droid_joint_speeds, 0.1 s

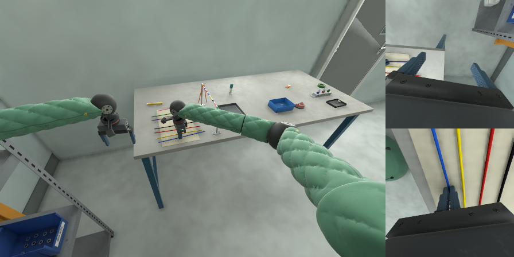R joints 63 23 -78 83 -115 88 -44, 834 -11 15, 0 0 -100, 98 22 0, 4. L joints 84 57 -95 115 -98 82 -120, 689 269 156, 0 0 -100, 0 100 0, 110. Torso joints 786. Head -7 42. Camera 149 -6 702, 73 -9 -67, -12 -99 0

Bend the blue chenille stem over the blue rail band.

[0.00, 0.00, 0.00, 0.00, 0.00, 0.00, 0.00, 1.00, 0.00, 0.00, 0.00, 0.00, 0.00, 0.00, 0.00, 0.00, 0.000, 0.00, 0.00]
